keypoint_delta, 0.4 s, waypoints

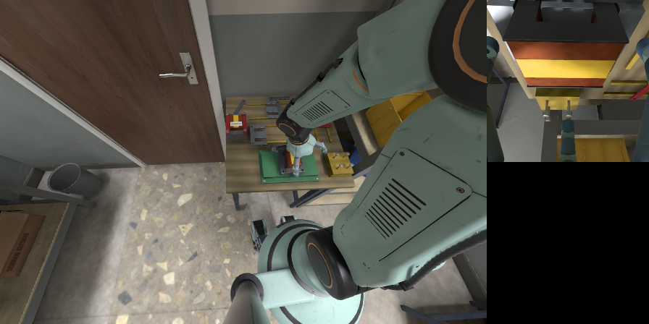R 231 559 286, 39 92 4, 39 -20 90, 142, tips 0 -82 147, 70 41 146, -65 38 148. Base. Camera 1492, 0 91 42, 100 0 0

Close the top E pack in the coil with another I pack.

R521459515521499510460506521t500504500i497498500m498501499 B500500500
